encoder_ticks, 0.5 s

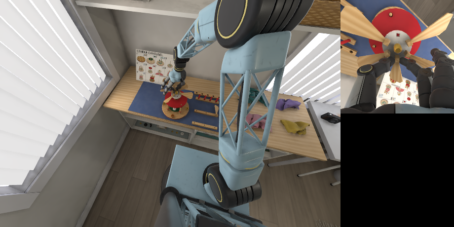R joints -29 30 2 105 6 43 -96, 611 346 240, -2 9 -100, -53 85 8, 10, tips 0 -18 176, 30 95 177, 0 15 178, -30 96 176. Torso joints 524. Base. Camera 5 221 899, 49 13 -86, 26 -96 0
1723,2390,2070,3247,2113,2535,959,10,0,-18,176,30,95,177,0,15,178,-30,96,176,524,0,0,2048

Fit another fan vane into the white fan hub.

1726,2379,2071,3246,2112,2548,959,24,0,-25,175,30,113,166,0,21,178,-30,114,166,524,0,0,2048
